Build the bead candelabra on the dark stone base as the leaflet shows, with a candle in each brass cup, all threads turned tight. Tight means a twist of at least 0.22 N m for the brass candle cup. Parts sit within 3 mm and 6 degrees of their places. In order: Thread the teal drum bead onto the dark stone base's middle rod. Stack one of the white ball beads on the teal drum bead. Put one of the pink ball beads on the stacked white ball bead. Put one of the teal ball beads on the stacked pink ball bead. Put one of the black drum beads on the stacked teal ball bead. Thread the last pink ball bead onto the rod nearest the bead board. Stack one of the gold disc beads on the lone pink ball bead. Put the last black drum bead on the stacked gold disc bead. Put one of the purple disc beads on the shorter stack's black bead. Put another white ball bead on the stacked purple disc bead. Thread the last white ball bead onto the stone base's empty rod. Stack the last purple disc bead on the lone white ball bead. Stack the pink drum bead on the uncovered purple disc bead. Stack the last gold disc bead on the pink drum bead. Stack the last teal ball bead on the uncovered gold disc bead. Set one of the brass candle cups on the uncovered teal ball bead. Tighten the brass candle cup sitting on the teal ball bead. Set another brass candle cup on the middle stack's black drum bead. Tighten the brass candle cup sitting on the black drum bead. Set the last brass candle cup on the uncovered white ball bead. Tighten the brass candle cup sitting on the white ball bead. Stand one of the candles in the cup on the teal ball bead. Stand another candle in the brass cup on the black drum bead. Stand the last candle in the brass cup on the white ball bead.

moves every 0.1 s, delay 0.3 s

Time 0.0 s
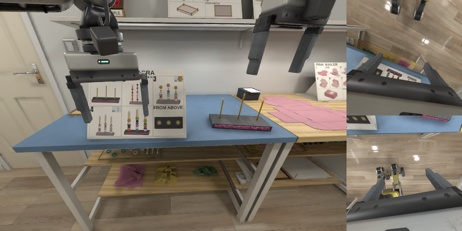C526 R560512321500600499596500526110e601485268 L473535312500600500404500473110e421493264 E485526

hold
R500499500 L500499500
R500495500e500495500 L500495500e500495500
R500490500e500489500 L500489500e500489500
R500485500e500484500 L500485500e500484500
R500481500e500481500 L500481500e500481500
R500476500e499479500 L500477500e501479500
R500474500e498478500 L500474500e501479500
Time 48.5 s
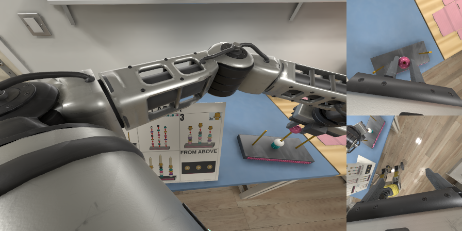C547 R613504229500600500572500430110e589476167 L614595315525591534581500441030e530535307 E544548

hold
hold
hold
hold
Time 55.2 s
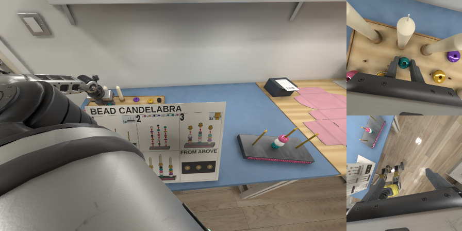C548 R613503229500600500572500430110e589476167 L413625384499591542600500502030e399540301 E544548

L543473491500505500500e499497498
L549481490500505500500e502497506
L551485489499505500500e504498511
L552485489499506500500e506498515
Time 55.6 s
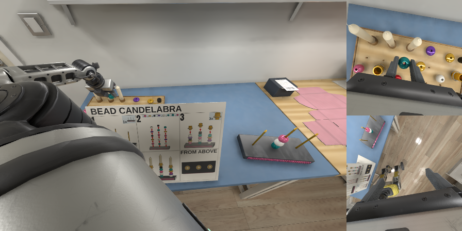C547 R613504229500600500572500430110e589477167 L424608382501590543600500496030e396538295 E544548

L552485490500506499500e508498518
L552486489500505500500e510499521
L552485489500505500500
L552485489500506500500
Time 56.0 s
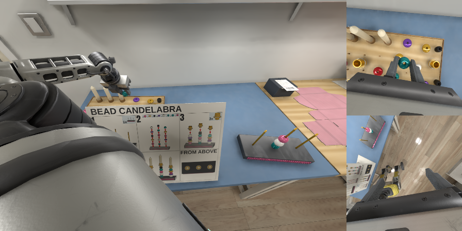C547 R613504229500600500572500430110e589476167 L447601377505591542599500488030e398537299 E544548

L551485489500506500500
L551485489500505499500
L551485489499505499500
L551485489500505500500
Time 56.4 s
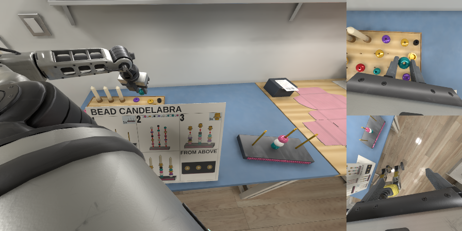C547 R613504229500600500572500430110e589477167 L470595372508590542598501480030e403536310 E544548

L552485489500506500500
L552485489500506500500
L551486488500505500500
L551487487500505499500
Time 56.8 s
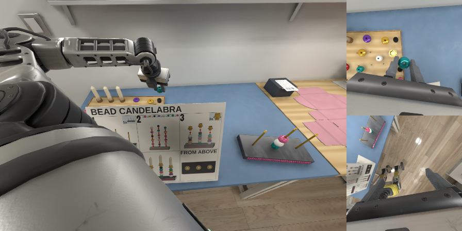C547 R613504229500600500572500430110e589477167 L492588367511590541596501472030e415533324 E544548

L551487486500506499500e543487520
L551488484500506500500
L551489483500505500500
L550491481500505500500
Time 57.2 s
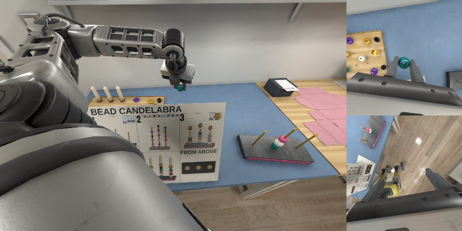C547 R613504229500600500572500430110e589476167 L515582361515591540593500464030e433528336 E544548

L550492480500506499500
L550493478500506499500
L549494476500505500500e549492500
L548496476500505500500e549492496
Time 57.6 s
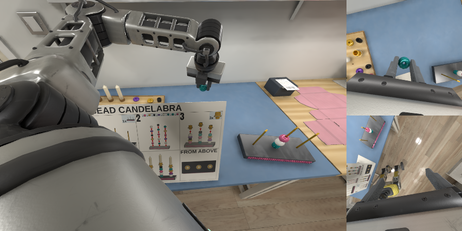C547 R613503229500600499572500430110e589476167 L538576353518591538590501457030e454522342 E544548

L548497475500506499500e546495493
L547498473500506499500e547498489
L547498472500505500500
L546499471500505500500
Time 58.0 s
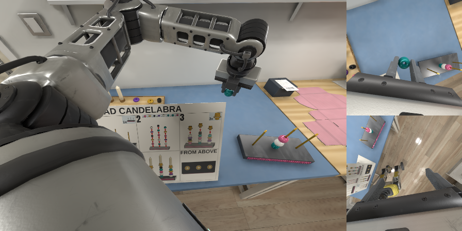C547 R613504229500600500572500430110e589476167 L560575343521591537586501449030e476519342 E544548

L545500470500506499500
L545501470500506499500
L546500471500505499500
L546501471500505500500
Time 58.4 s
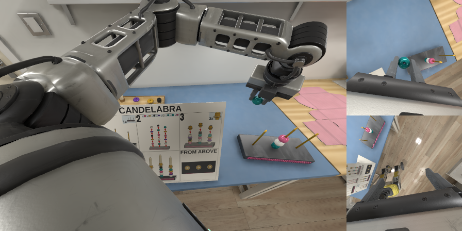C547 R613503229500600500572500430110e589476167 L581574330524591535582501442030e497519336 E544548

L542507472501505500500
L537513476501505499500
L525521485500505499500
L512526493500504499500
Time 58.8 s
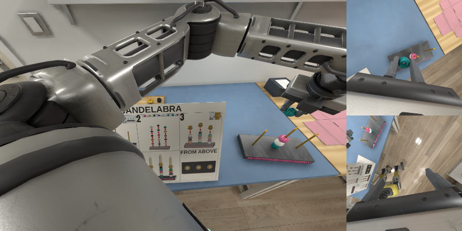C547 R613503229500600500572500430110e589476167 L601575317526591532577501436030e516521324 E544548

L504518498
L501506500
hold
hold
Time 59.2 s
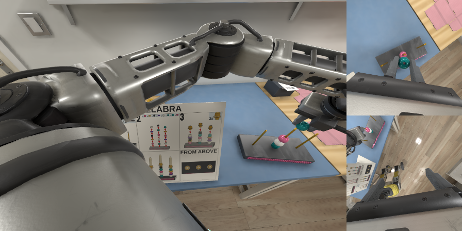C547 R613503229500600500572500430110e589476167 L610584310529591531573500431030e525527314 E544548

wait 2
L507501508
L512503514
L510506510
L505508504500500500500
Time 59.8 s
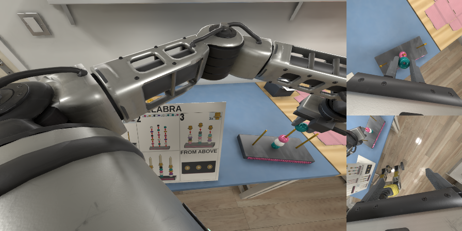C547 R613503229500600500572500430110e589476167 L611584311529590531573500431030e526528314 E544548

L501509501
L500511501
L500518501
L500526500
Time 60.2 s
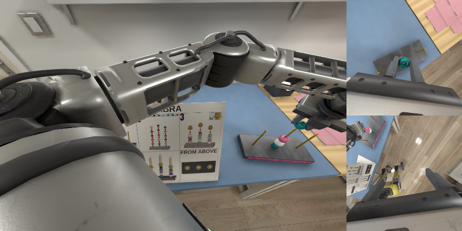C547 R613503229500600500572500430110e589476167 L614587315529591531573500431030e528530311 E544548

L500529500
L500527500500500500512
L500517500
hold
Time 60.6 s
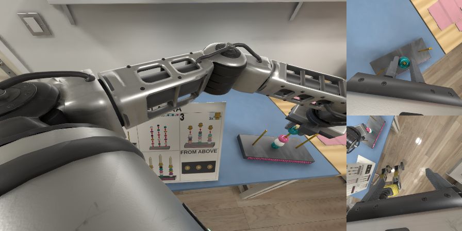C547 R613503229500600500572500430110e589476167 L614597315529591531573500431030e528534310 E544548

hold
hold
hold
L500481500
L498462501
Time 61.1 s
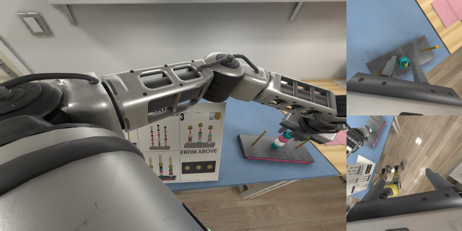C547 R613503229500600500572500430110e589476167 L614603315529591531573500431042e529539309 E544548

L490458506
L481465512
L471480521
L462494528e466488535
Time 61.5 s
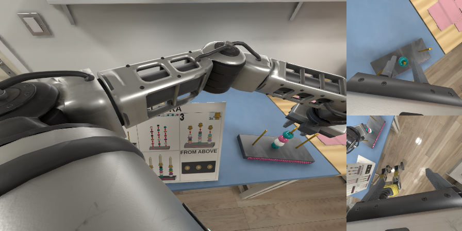C547 R613504229500600500572500430110e589476167 L613592315529591531573500431042e528534311 E544548

L458502531
L457505532500500500496
L457506532
L457506531
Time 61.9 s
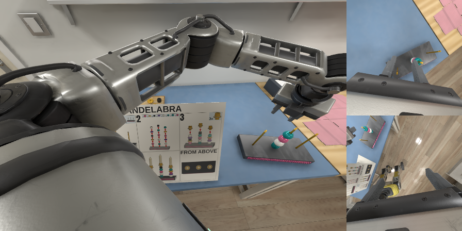C548 R613504229500600500572500430110e589477167 L599585325529590531573500431042e516527324 E544548

L457507530
L457507530
L457508530
L457509529
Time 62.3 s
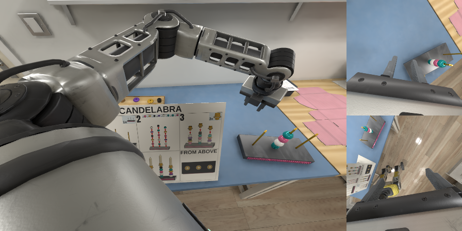C547 R613504229500600500572500430110e589477167 L580587339530590531573500431038e497526337 E544548

L456510528e456502506
L456511527e456502503
L456511526e457503500
L455513526
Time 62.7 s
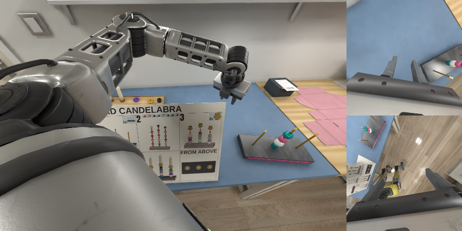C547 R613504229500600500572500430110e589476167 L561591352529590531573500431038e477528343 E544548

L455513526
L455515524
L456515523
L456516523500500501500
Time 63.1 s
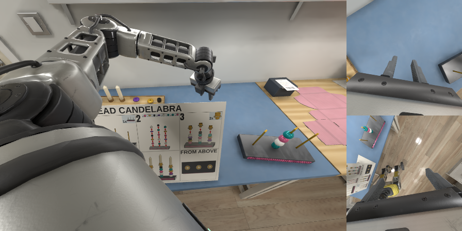C547 R613503229500600500572500430110e589476167 L541596364530590531573500431038e457529343 E544548

L455516524
L455516524
L455515523e475501488
L455516523e477499488
